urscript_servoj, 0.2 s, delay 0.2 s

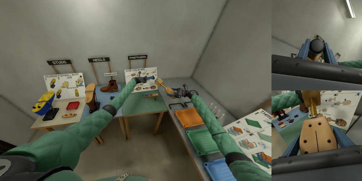R joints 27 33 -22 83 -76 56 -69, 888 -242 185, 39 88 -27, 91 -40 0, 87. L joints 48 4 -27 45 -45 78 -70, 979 -54 288, -4 -93 37, -88 20 42, 36. Torso joints 817. Base. Camera 151 8 823, 74 11 -67, 14 -99 0
servoj([0.4657, 0.5757, -0.3874, 1.4500, -1.3299, 0.9807, -1.2115]) # right
rq_move(52) # right
servoj([0.8349, 0.0705, -0.4757, 0.7841, -0.7866, 1.3661, -1.2229]) # left
rq_move(171) # left
set_torso([0.817])
set_base([0.000, 0.000, 0.0000])

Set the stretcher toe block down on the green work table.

servoj([0.4636, 0.5738, -0.3833, 1.4500, -1.3251, 0.9804, -1.2157]) # right
rq_move(75) # right
servoj([0.8265, 0.0620, -0.4795, 0.7899, -0.7896, 1.3568, -1.2293]) # left
rq_move(194) # left
set_base([0.000, 0.000, 0.0003])
